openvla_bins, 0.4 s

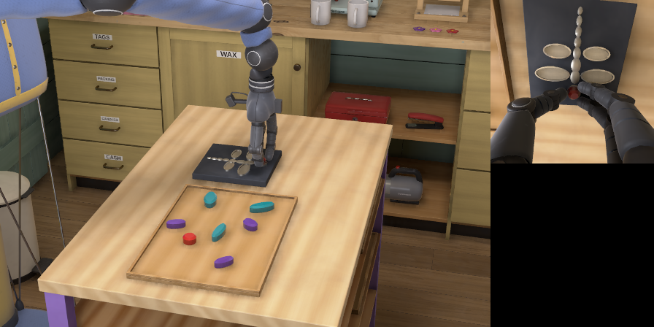R 38 -19 2002, 0 89 46, 25 -45 86, 18, tips 0 -20 176, 15 19 178, -15 20 178. Base. Camera 930, -1 -89 -45

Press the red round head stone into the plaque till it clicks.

129 113 123 130 127 126 32 128 127 128 128 128 128 128 128 128 128 128 128
